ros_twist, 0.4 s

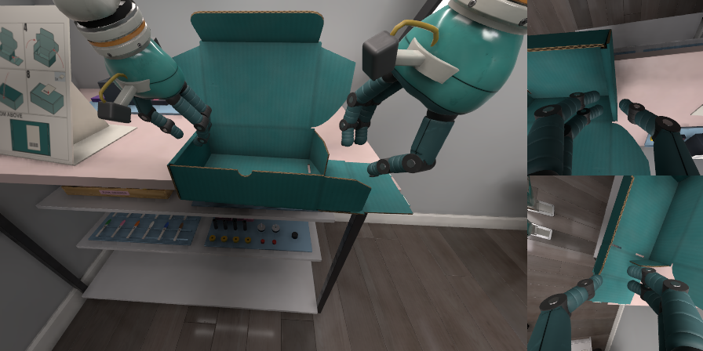R 422 -135 910, 31 16 -94, 90 28 34, 34, tips 0 -26 146, 12 25 146, -12 25 147. L 514 137 891, 40 -8 -91, 22 97 1, 24, tips 0 14 145, 12 -29 144, -12 -24 147. Base. Head 0 38. Camera 194 0 1047, 79 0 -62, 0 -100 0

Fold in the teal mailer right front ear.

right_twist: {linear: {x: -0.001, y: -0.001, z: -0.063}, angular: {x: 0.00, y: 0.00, z: -0.02}}
right_gripper: {position: 0.034}
right_thumb: {thumb_x: 0.000, thumb_y: 0.000, thumb_z: 0.000}
right_index: {index_x: 0.000, index_y: 0.000, index_z: 0.000}
right_middle: {middle_x: 0.000, middle_y: 0.000, middle_z: 0.000}
left_twist: {linear: {x: 0.050, y: -0.128, z: 0.029}, angular: {x: 0.00, y: 0.34, z: 0.29}}
left_gripper: {position: 0.044}
left_thumb: {thumb_x: 0.000, thumb_y: -0.002, thumb_z: 0.002}
left_index: {index_x: 0.000, index_y: 0.015, index_z: 0.002}
left_middle: {middle_x: 0.000, middle_y: 0.012, middle_z: 0.002}
cmd_vel: {linear: {x: 0.000, y: 0.000}, angular: {z: 0.000}}
head: {pan: 0.00, tilt: 0.00}
